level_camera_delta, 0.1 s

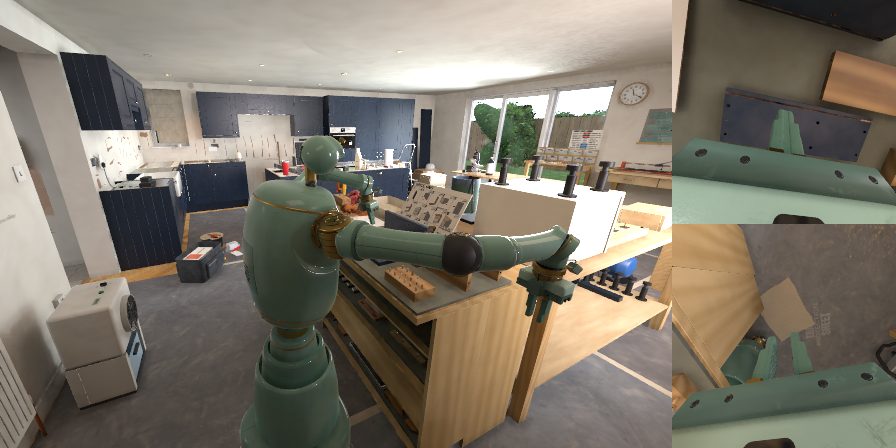R 538 481 640, -1 100 2, 43 2 -90, 19. L 181 446 1341, 24 97 9, 42 -2 -91, 0. Base. Camera 1431, 0 32 95, 100 1 0

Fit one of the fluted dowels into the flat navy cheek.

R500499501500500500500 L499500501500500500501 B492536500
